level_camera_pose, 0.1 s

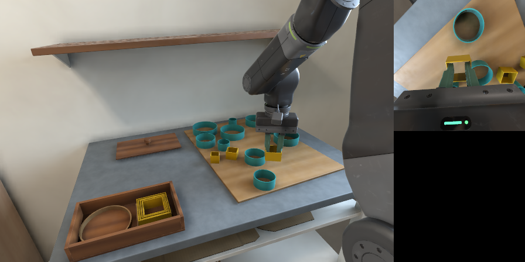R 216 357 590, 1 100 0, -97 1 23, 22. Base. Camera 437, -2 42 91, 100 5 0
R554589397501600500403501523022 B500500500

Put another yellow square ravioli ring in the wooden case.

R542589392500600500401500516025
